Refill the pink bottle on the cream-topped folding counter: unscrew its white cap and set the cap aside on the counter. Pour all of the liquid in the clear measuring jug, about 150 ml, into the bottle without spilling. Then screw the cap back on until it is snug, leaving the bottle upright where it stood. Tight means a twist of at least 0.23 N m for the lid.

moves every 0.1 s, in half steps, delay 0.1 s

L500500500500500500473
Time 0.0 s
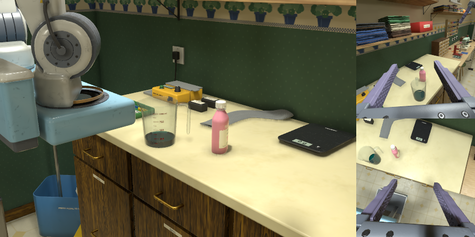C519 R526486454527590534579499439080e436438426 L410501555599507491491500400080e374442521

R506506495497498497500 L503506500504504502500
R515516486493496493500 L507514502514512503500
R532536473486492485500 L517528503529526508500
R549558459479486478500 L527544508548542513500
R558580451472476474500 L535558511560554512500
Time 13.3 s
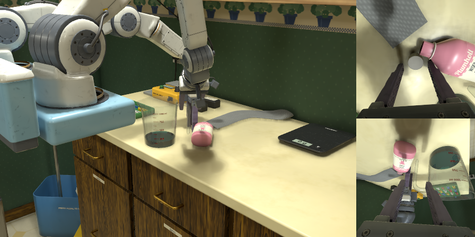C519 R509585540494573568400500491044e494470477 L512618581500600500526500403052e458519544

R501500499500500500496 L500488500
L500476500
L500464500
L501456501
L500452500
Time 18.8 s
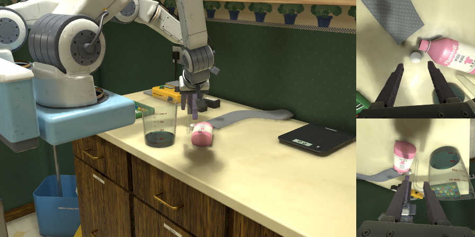C519 R509585540494573568400500491034e495470477 L512606581500600500526500403052e458509544

hold
hold
hold
hold
hold
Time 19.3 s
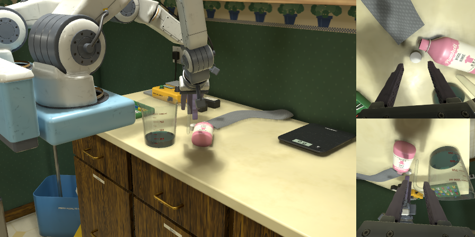C519 R509585540494573568400500491034e495470477 L512606581500600500526500403052e458509544

hold
hold
hold
hold
hold
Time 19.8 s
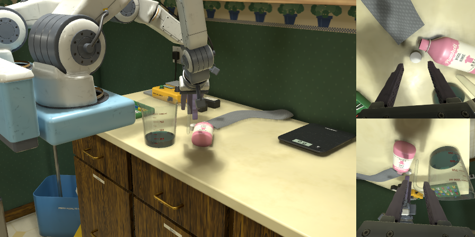C519 R509585540494573568400500491034e495470477 L512606581500600500526500403052e458509544

hold
hold
hold
hold
hold
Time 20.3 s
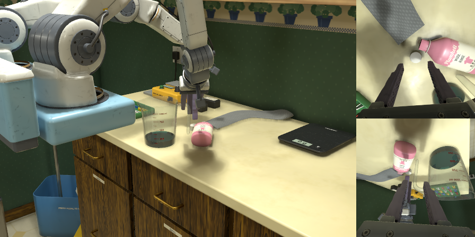C519 R509585540494573568400500491034e495470477 L512606581500600500526500403052e458509544

hold
hold
hold
hold
hold
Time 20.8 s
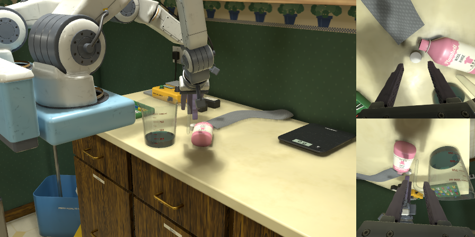C519 R509585540494573568400500491034e495470477 L512606581500600500526500403052e458509544

hold
hold
hold
hold
hold
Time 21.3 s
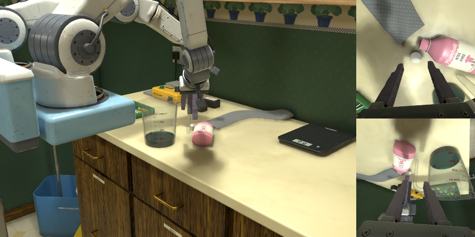C519 R509585540494573568400500491034e495470477 L512606581500600500526500403052e458509544

hold
hold
hold
hold
hold
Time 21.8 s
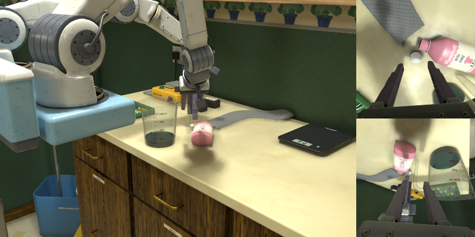C519 R509585540494573568400500491034e495470477 L512606581500600500526500403052e458509544

hold
hold
hold
hold
hold
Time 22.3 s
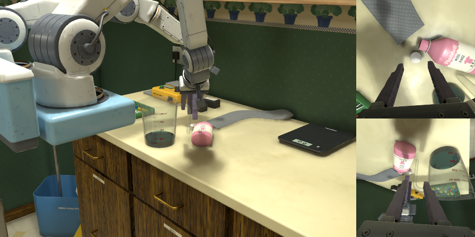C519 R509585540494573568400500491034e495470477 L512606581500600500526500403052e458509544

hold
hold
hold
hold
hold
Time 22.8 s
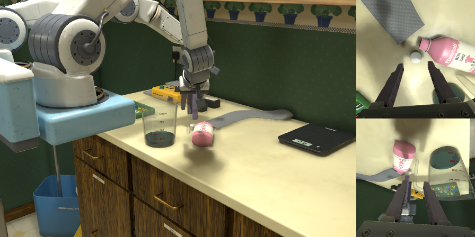C519 R509585540494573568400500491034e495470477 L512606581500600500526500403052e458509544

hold
hold
hold
hold
hold
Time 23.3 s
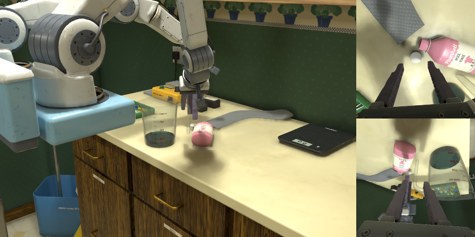C519 R509585540494573568400500491034e495470477 L512606581500600500526500403052e458509544

hold
hold
hold
hold
hold
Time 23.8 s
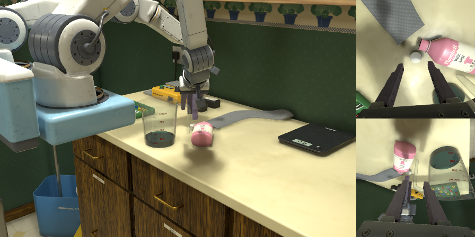C519 R509585540494573568400500491034e495470477 L512606581500600500526500403052e458509544

hold
hold
hold
hold
hold
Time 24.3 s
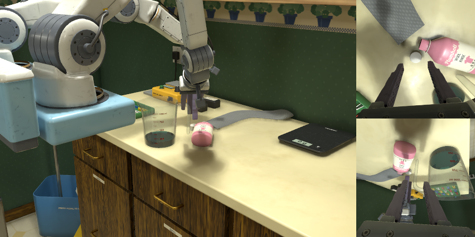C519 R509585540494573568400500491034e495470477 L512606581500600500526500403052e458509544

hold
hold
hold
hold
hold
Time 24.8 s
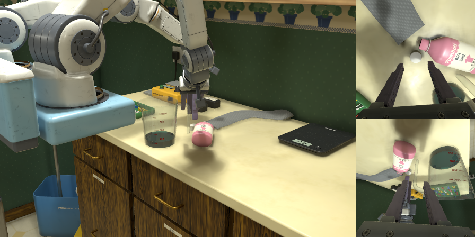C519 R509585540494573568400500491034e495470477 L512606581500600500526500403052e458509544

hold
hold
hold
hold
hold
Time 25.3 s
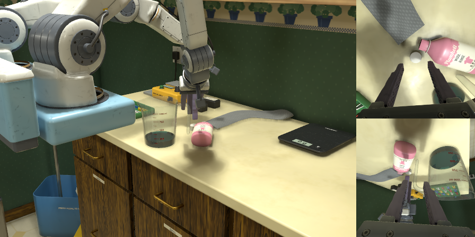C519 R509585540494573568400500491034e495470477 L512606581500600500526500403052e458509544

hold
hold
hold
hold
hold
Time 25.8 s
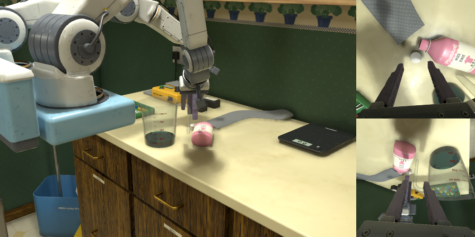C519 R509585540494573568400500491034e495470477 L512606581500600500526500403052e458509544

hold
hold
hold
hold
hold
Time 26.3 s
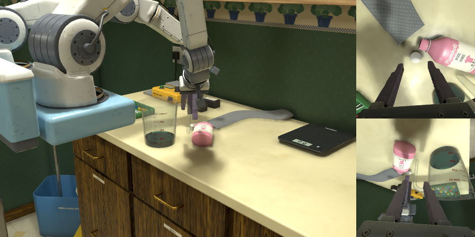C519 R509585540494573568400500491034e495470477 L512606581500600500526500403052e458509544

hold
hold
hold
hold
hold
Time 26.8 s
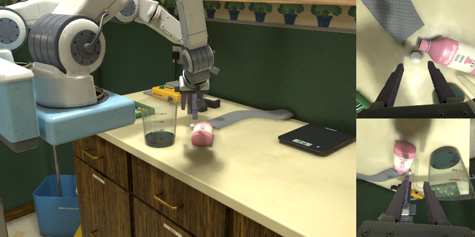C519 R509585540494573568400500491034e495470477 L512606581500600500526500403052e458509544

hold
hold
hold
hold
hold
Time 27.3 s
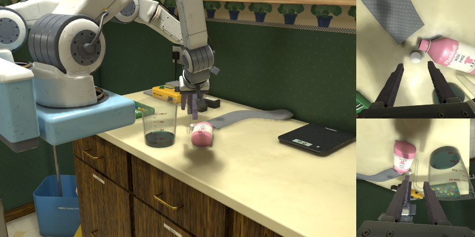C519 R509585540494573568400500491034e495470477 L512606581500600500526500403052e458509544

hold
hold
hold
hold
hold
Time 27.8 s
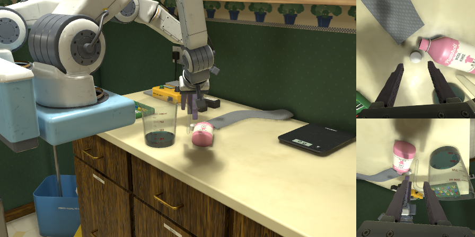C519 R509585540494573568400500491034e495470477 L512606581500600500526500403052e458509544

hold
hold
hold
hold
hold
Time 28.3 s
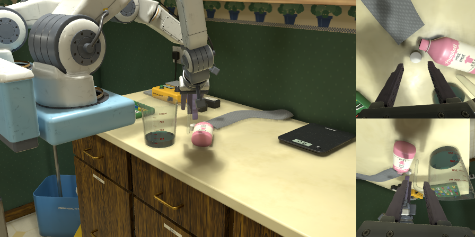C519 R509585540494573568400500491034e495470477 L512606581500600500526500403052e458509544

hold
hold
hold
hold
hold
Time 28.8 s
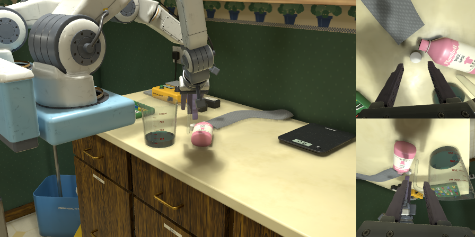C519 R509585540494573568400500491034e495470477 L512606581500600500526500403052e458509544

hold
hold
hold
hold
hold
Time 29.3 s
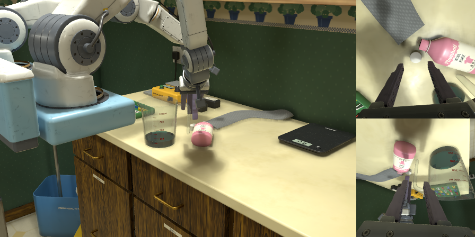C519 R509585540494573568400500491034e495470477 L512606581500600500526500403052e458509544

hold
hold
hold
hold
hold
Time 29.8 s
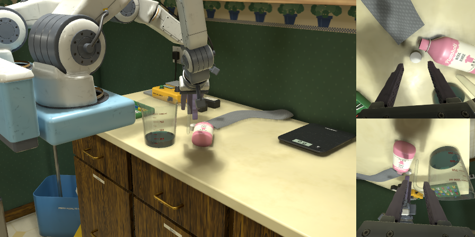C519 R509585540494573568400500491034e495470477 L512606581500600500526500403052e458509544

hold
hold
hold
hold
hold
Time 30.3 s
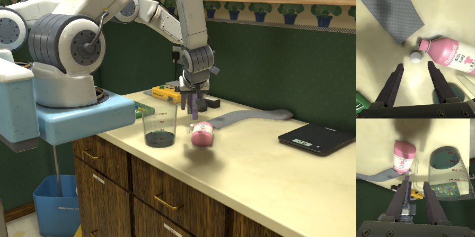C519 R509585540494573568400500491034e495470477 L512606581500600500526500403052e458509544

hold
hold
hold
hold
hold
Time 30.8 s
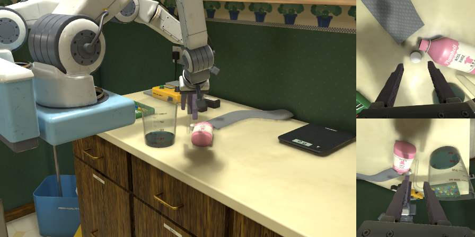C519 R509585540494573568400500491034e495470477 L512606581500600500526500403052e458509544

hold
hold
hold
hold
hold
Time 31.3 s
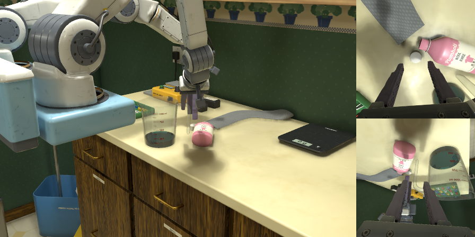C519 R509585540494573568400500491034e495470477 L512606581500600500526500403052e458509544

hold
hold
hold
hold
hold
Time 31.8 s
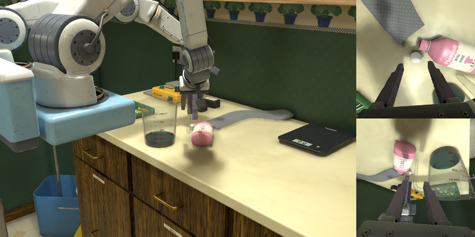C519 R509585540494573568400500491034e495470477 L512606581500600500526500403052e458509544

hold
hold
hold
hold
hold
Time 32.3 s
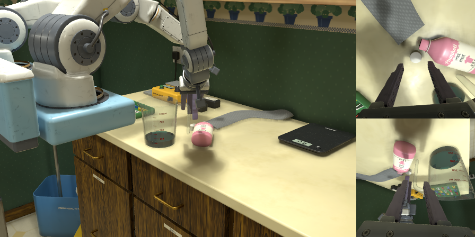C519 R509585540494573568400500491034e495470477 L512606581500600500526500403052e458509544

hold
hold
hold
hold
hold
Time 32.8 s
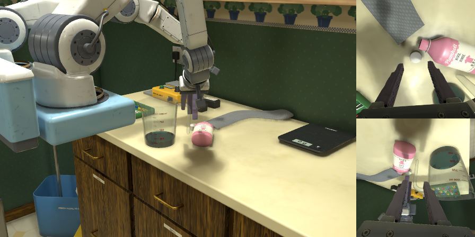C519 R509585540494573568400500491034e495470477 L512606581500600500526500403052e458509544

hold
hold
hold
hold
hold
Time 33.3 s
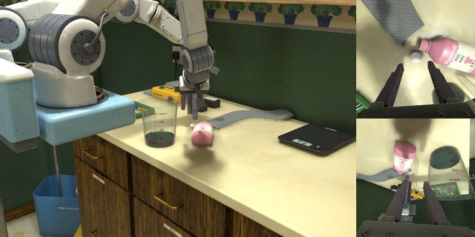C519 R509585540494573568400500491034e495470477 L512606581500600500526500403052e458509544

hold
hold
hold
hold
hold
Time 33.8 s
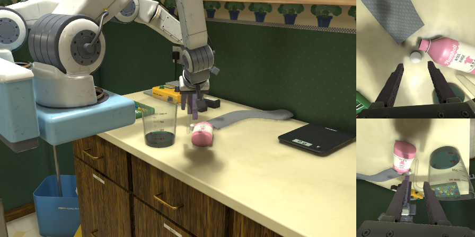C519 R509585540494573568400500491034e495470477 L512606581500600500526500403052e458509544

hold
hold
hold
hold
hold
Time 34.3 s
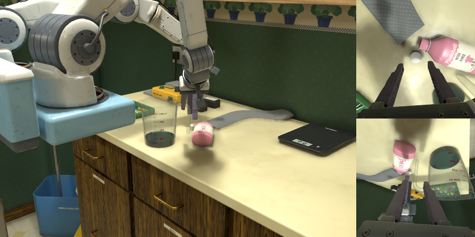C519 R509585540494573568400500491034e495470477 L512606581500600500526500403052e458509544

hold
hold
hold
hold
hold
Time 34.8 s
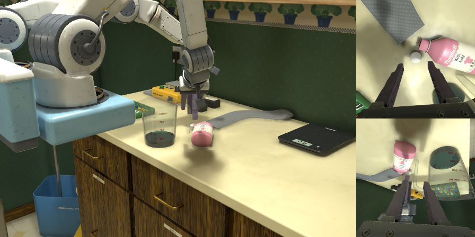C519 R509585540494573568400500491034e495470477 L512606581500600500526500403052e458509544

hold
hold
hold
hold
hold
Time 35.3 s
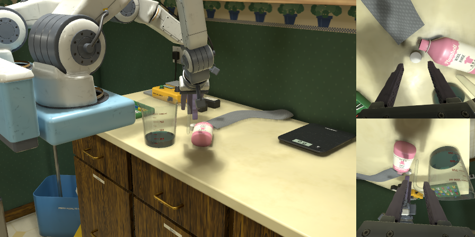C519 R509585540494573568400500491034e495470477 L512606581500600500526500403052e458509544

hold
hold
hold
hold
hold
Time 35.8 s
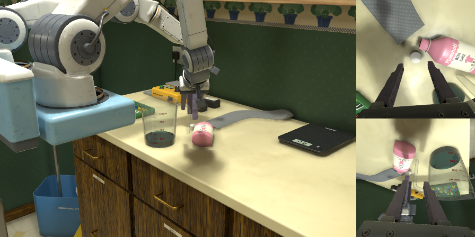C519 R509585540494573568400500491034e495470477 L512606581500600500526500403052e458509544

hold
hold
hold
hold
hold
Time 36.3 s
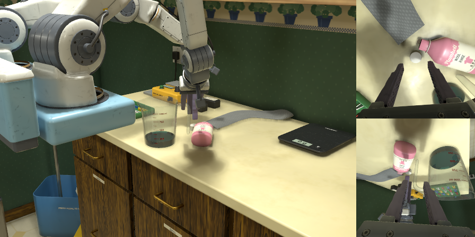C519 R509585540494573568400500491034e495470477 L512606581500600500526500403052e458509544

hold
hold
hold
hold
hold
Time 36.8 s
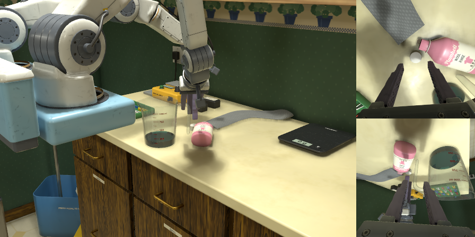C519 R509585540494573568400500491034e495470477 L512606581500600500526500403052e458509544

hold
hold
hold
hold
hold
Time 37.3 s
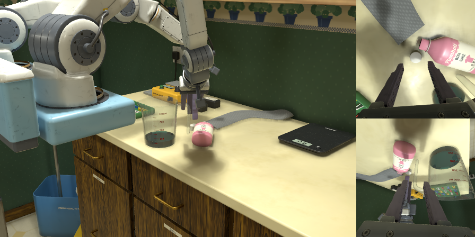C519 R509585540494573568400500491034e495470477 L512606581500600500526500403052e458509544

hold
hold
hold
hold
hold
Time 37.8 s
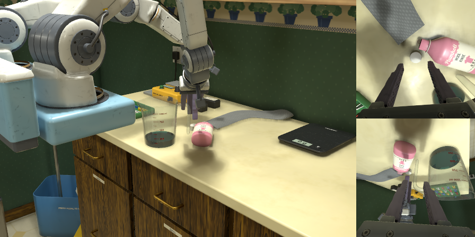C519 R509585540494573568400500491034e495470477 L512606581500600500526500403052e458509544

hold
hold
hold
hold
hold
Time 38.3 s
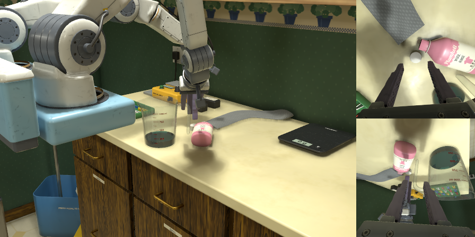C519 R509585540494573568400500491034e495470477 L512606581500600500526500403052e458509544

hold
hold
hold
hold
hold
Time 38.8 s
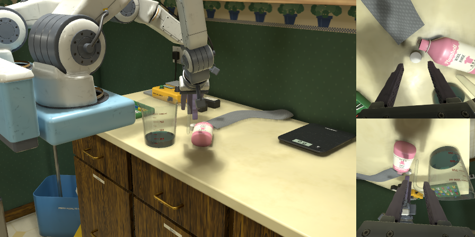C519 R509585540494573568400500491034e495470477 L512606581500600500526500403052e458509544

hold
hold
hold
hold
hold
